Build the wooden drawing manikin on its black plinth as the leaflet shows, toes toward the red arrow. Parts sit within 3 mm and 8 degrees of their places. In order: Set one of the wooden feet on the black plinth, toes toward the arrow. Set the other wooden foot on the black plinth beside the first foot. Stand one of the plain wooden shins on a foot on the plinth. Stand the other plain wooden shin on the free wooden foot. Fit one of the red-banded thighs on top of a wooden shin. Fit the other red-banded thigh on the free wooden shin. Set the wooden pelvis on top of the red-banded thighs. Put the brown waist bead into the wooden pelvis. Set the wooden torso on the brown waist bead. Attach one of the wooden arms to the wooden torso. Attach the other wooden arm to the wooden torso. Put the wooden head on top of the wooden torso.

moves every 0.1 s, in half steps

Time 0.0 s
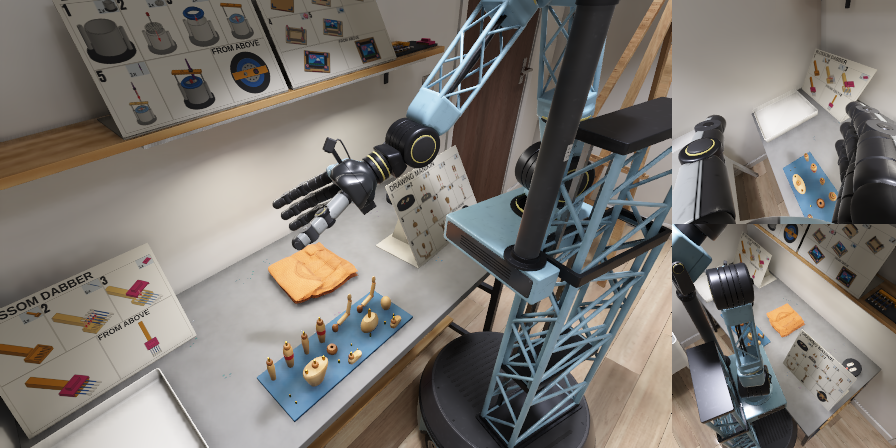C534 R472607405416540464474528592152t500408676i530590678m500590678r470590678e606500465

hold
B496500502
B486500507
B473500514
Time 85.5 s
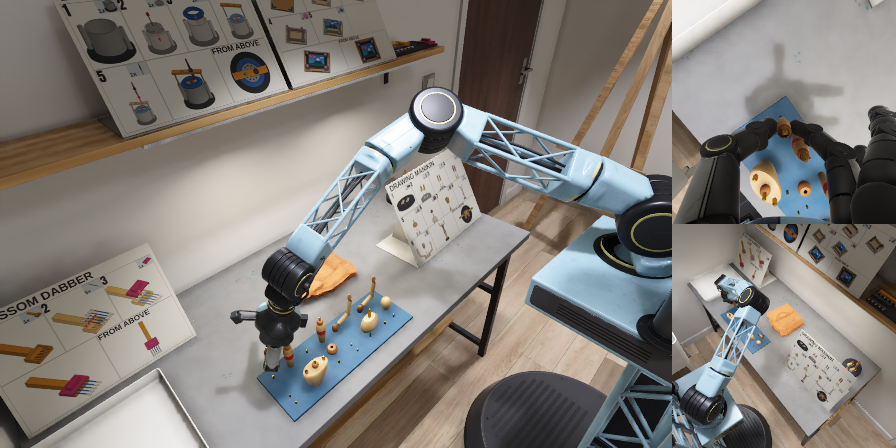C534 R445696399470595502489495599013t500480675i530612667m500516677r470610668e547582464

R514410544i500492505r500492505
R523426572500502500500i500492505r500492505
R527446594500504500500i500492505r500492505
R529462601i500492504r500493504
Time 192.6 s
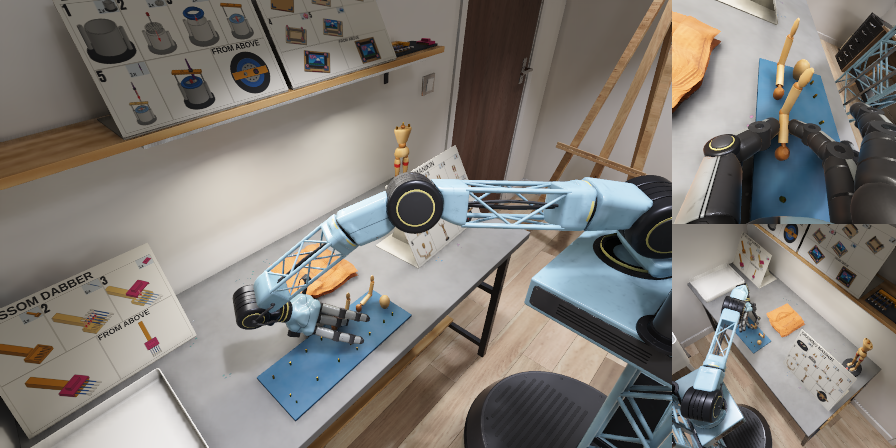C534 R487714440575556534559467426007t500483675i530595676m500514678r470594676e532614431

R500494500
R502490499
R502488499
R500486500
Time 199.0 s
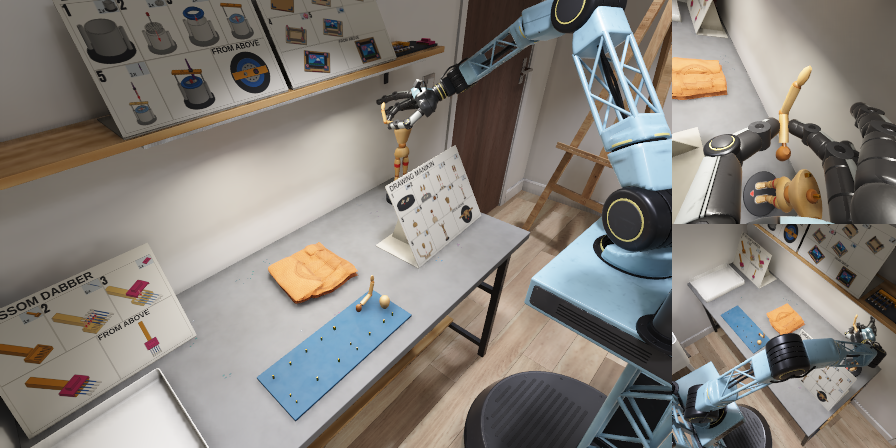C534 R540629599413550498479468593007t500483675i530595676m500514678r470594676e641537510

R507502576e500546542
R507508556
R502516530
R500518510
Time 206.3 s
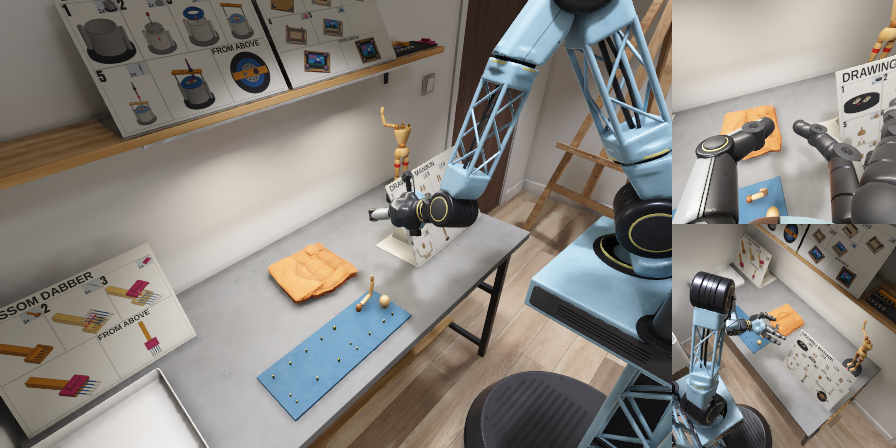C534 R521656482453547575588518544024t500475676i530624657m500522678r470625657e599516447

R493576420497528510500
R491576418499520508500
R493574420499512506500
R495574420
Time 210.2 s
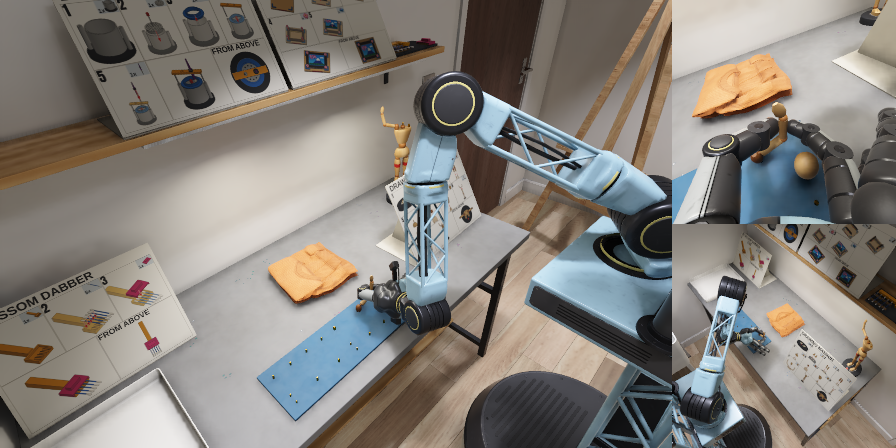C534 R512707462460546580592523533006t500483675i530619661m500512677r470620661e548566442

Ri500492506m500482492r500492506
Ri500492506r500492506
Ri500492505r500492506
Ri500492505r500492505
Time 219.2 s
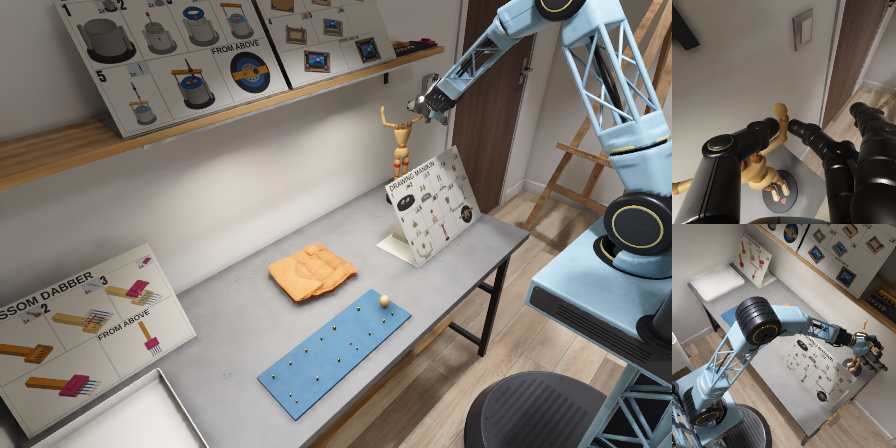C534 R572629622498546589598521492010t500482675i530594676m500515678r470595676e619523484

Rt500499500m500501500
Rt500495500i500502499m500505500r500502499
Rt500492500i500515492m500509500r500515492
Rt500494500i500520489m500507500r500519489
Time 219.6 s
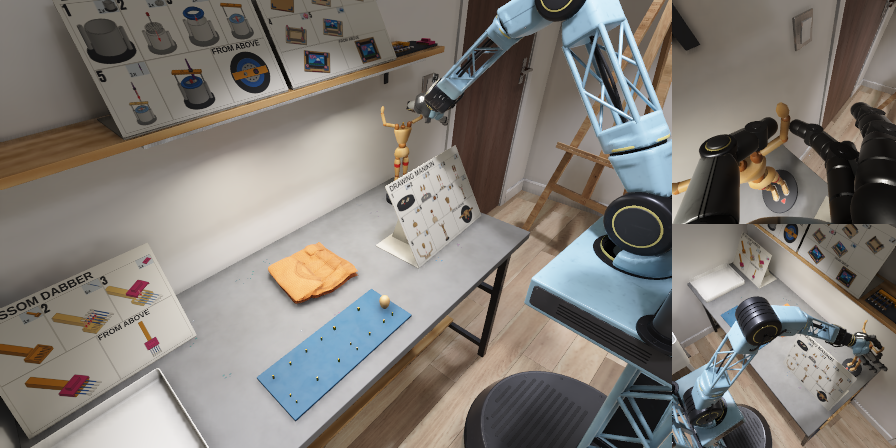C534 R572629622498546589598521492017t500478675i530598674m500519678r470599675e619523484

Rt500497500i500517490m500504500r500522486
Ri500514490r500515489
Ri500511491r500510492
R499494488i500509493r500505495
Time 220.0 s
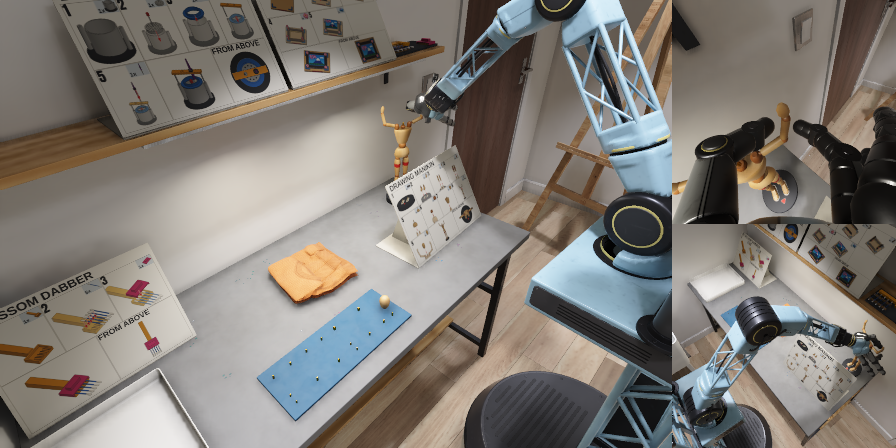C534 R572629622498546589598521492024t500475675i530619661m500523678r470621660e619523484

R501486470r500504497
R497480443t500496500m500504500
R491484418t500492500i500501499m500508500
R486492403t500491500m500509500
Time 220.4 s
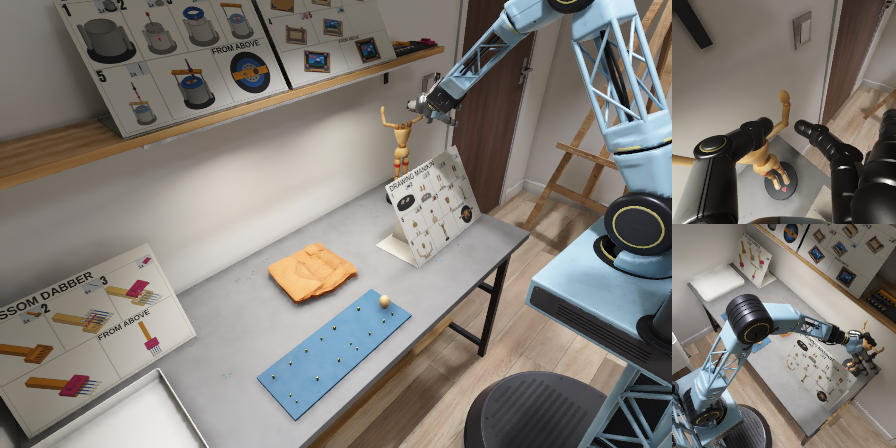C534 R572626611497546589598521492031t500472675i530624657m500526678r470625657e621518477

R485500395
R483506392
R482510393
R480510394500502500500
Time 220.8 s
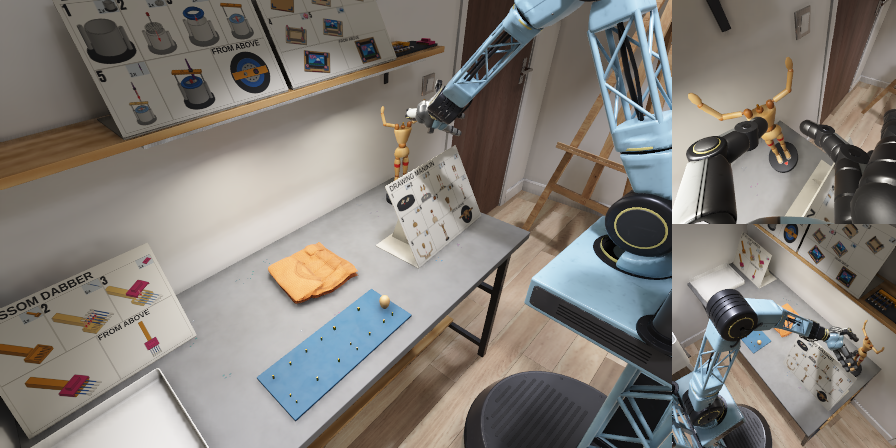C534 R568627589497546589597521492043t500466675i530625657m500532678r470625657e622513466

R480514394
R479516393
R475520395
R474524396
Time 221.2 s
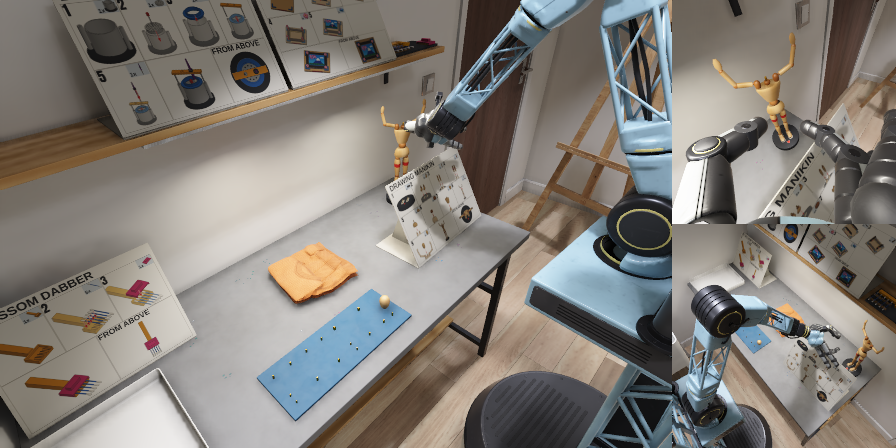C534 R564630566497545589597521492043t500465675i530625657m500532678r470625657e622510458

R472528397499500498500
R471532399502494496500
R472536400505482489500
R471540403509474484500
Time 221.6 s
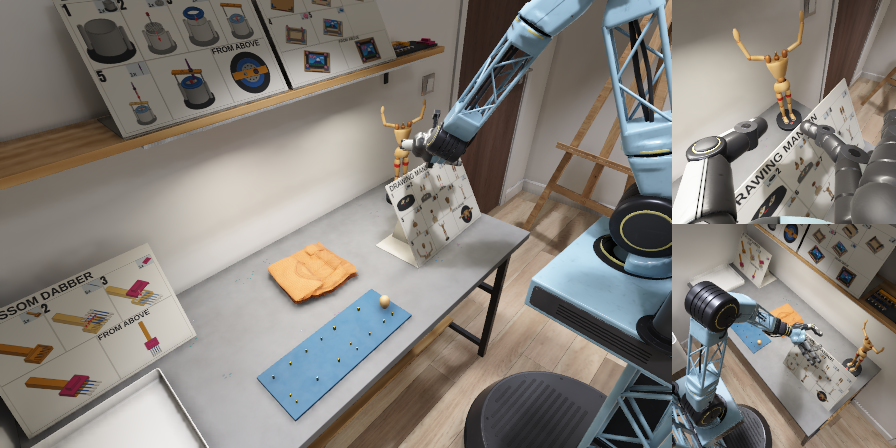C534 R558636545494544590598518498043t500465675i530625657m500532678r470625657e618509453

R470542404511472485500
R468546405512472486500
R466548406512472486500
R467550408509478489500
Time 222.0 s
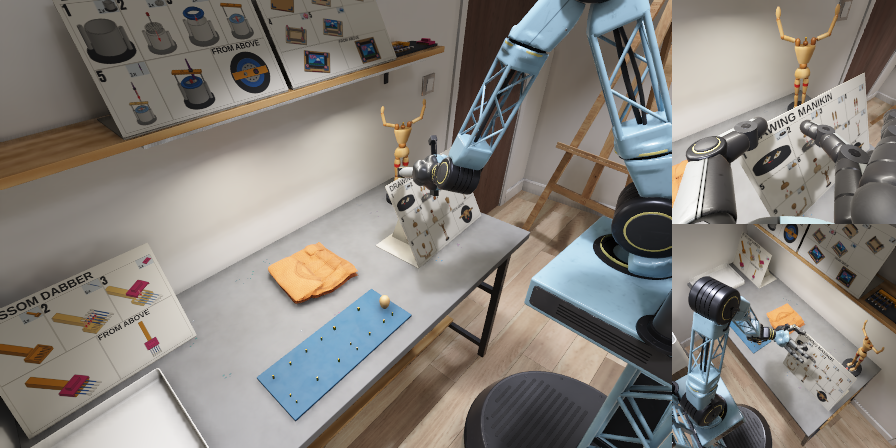C534 R551646524480537590598506520043t500465675i530625657m500532678r470625657e609513452

R465548408505486494500
R465548408
R465546408
R464546410
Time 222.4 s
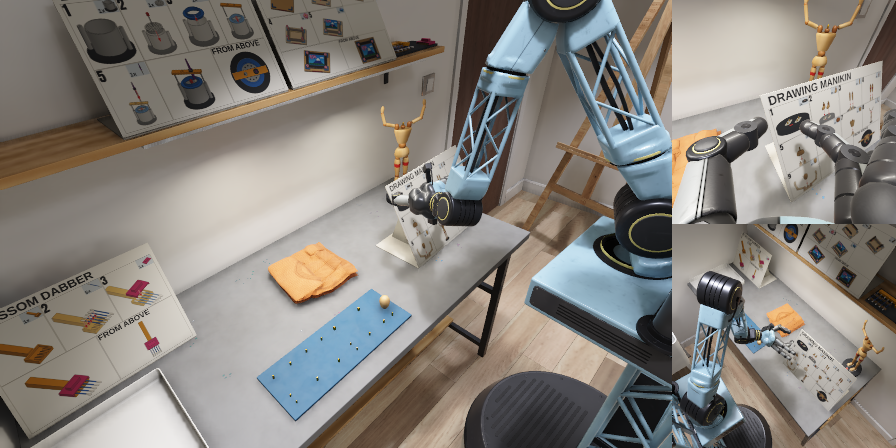C534 R544656505475536590597503526043t500465675i530625657m500532678r470625657e594520451

R464548410
R464550410
R464550410
R464552410
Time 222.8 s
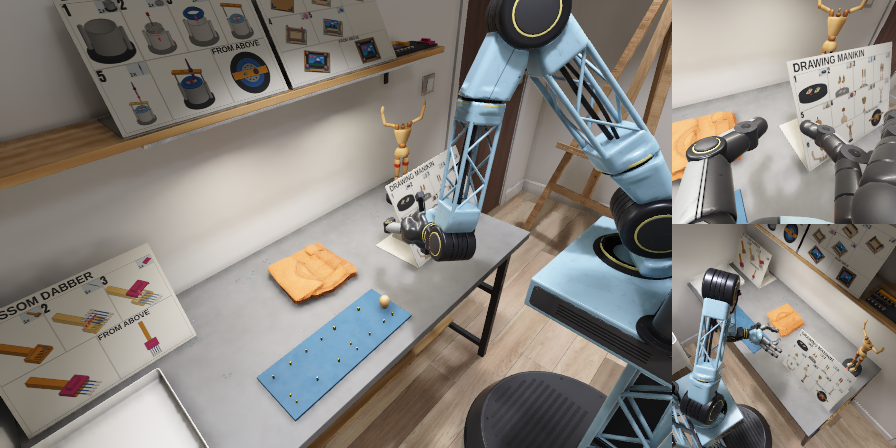C534 R536666486475536590597503526043t500465675i530625657m500532678r470625657e578530445

R464556413
R463560416
R463564423
R465570429
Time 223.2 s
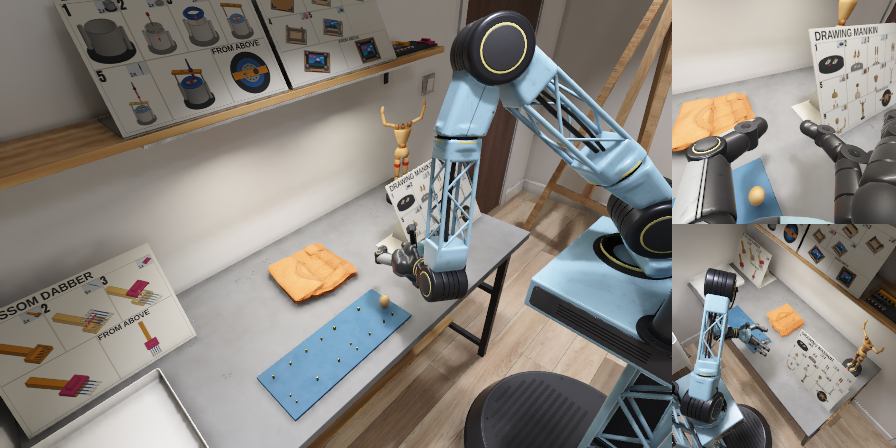C534 R528678468475536590597503526043t500465675i530625657m500532678r470625657e562544438

R467576435
R469572446
R475566457
R484556470
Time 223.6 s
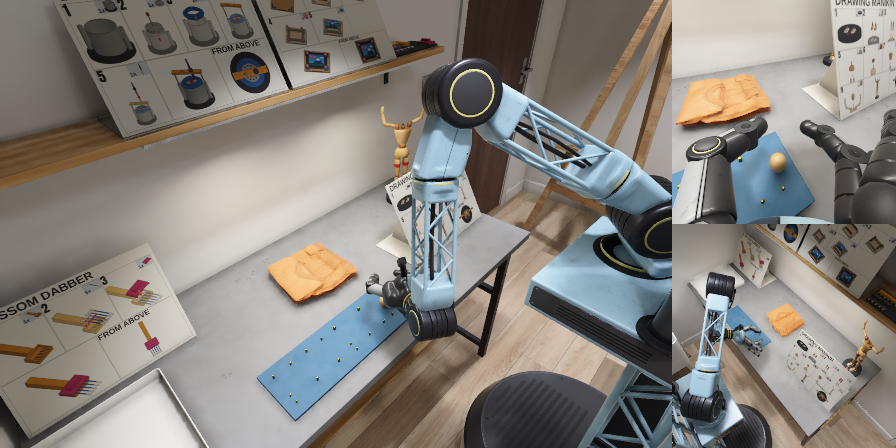C534 R522693456476535590597502525043t500465675i530625657m500532678r470625657e550560431

R491546484
R497532495
hold
hold
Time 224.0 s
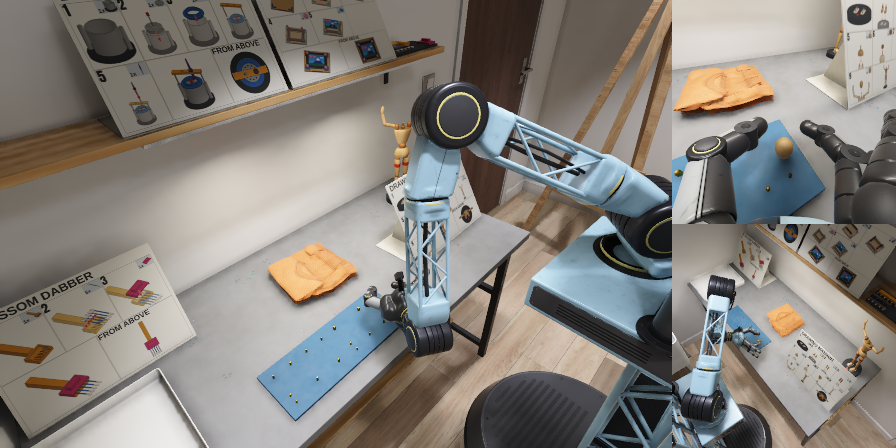C534 R521701454475536590597503526043t500465675i530625657m500532678r470625657e546567429

hold
hold
R502516499
R502534499
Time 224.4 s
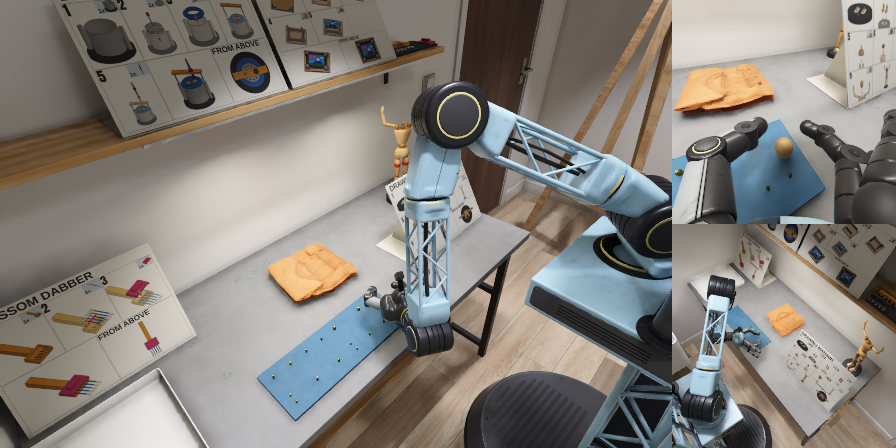C534 R521702454475536590597503526043t500465675i530625657m500532678r470625657e545568429

R500546500
R501546502
R503540500
R500530500
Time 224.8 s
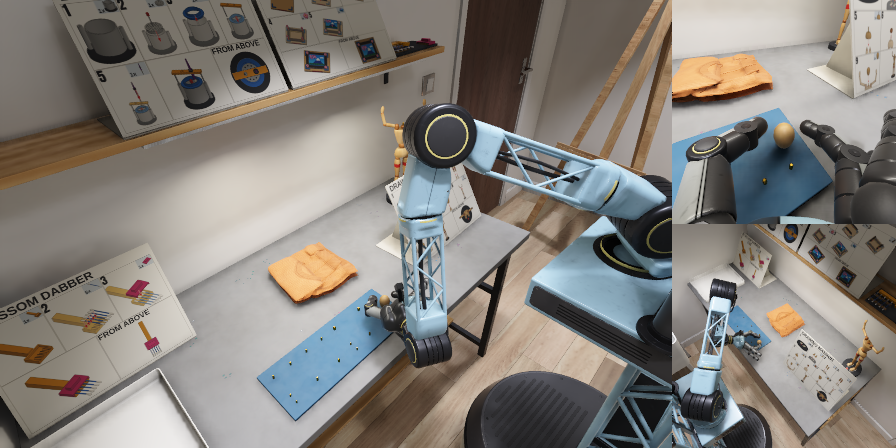C534 R521711454475536590597502526043t500465675i530625657m500532678r470625657e541577428

R500516500
hold
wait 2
Rt500503500m500497500
Rt500504500m500495500
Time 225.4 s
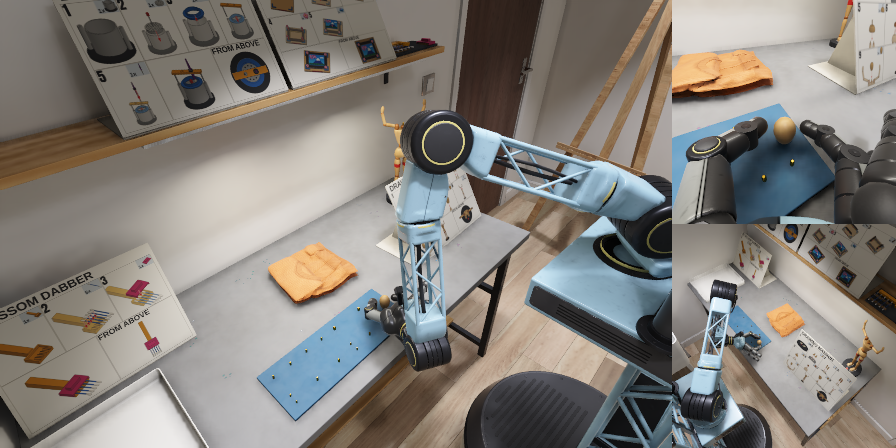C534 R521713454475536590597503526043t500466675i530625657m500532678r470625657e540579428

Rm500495500
Rt500504500m500495500
Rt500504500m500495500
Rt500504500m500495500
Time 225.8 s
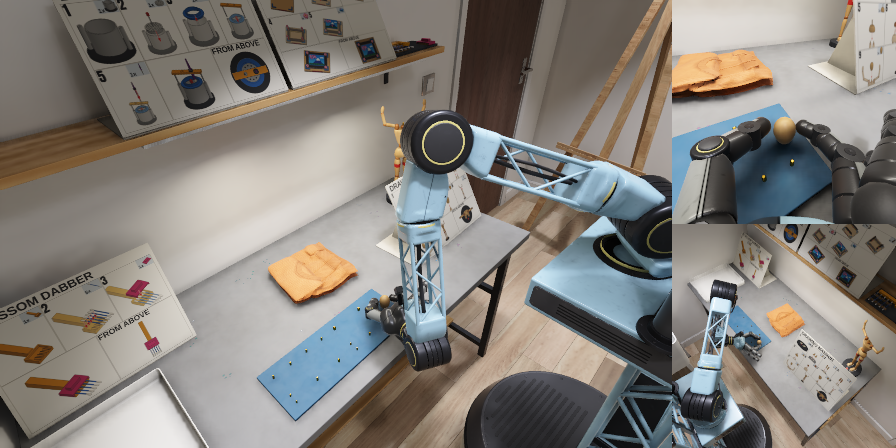C534 R521713454475536590597503526032t500471675i530625657m500526678r470625657e540579428

Rt500504500m500495500
Rt500504501m500495500
Rt500501500i500499501m500496499
Rt500507498i500495505m500487495r500496503
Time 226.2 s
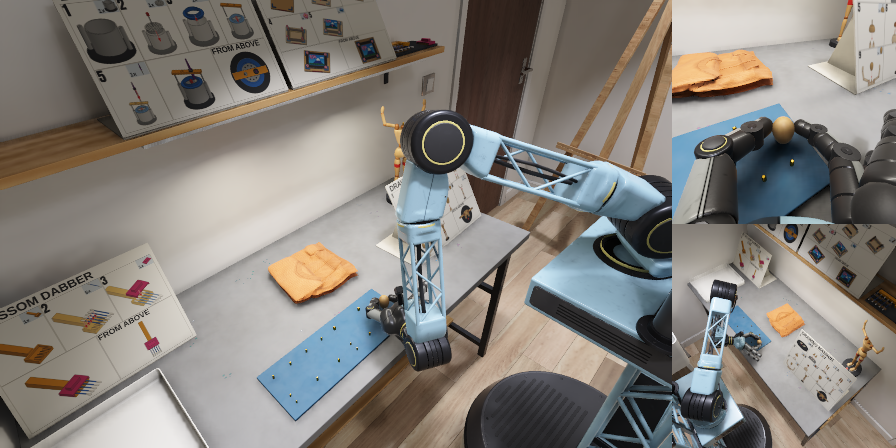C534 R521713454475536590597503526027t500473676i530625657m500523679r470625657e540579428

Rt500512495i500493506m500479491r500493506
Rt500515495i500493506m500478491r500493506
R500488500t500516494i500492506m500478491r500492506
R500466500t500515495i500492506r500492506
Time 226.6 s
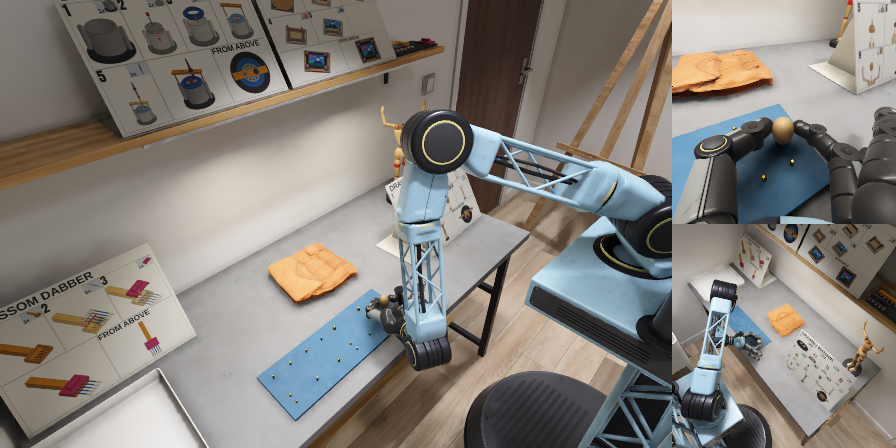C534 R521712454475536590597502526024t500474675i530617664m500521677r470617664e541578428

R502440503i500492506r500492506
R503416508i500492505r500492505
R508404519i500492505r500492505e549410524
R513402532500502500500i500493504r500493504
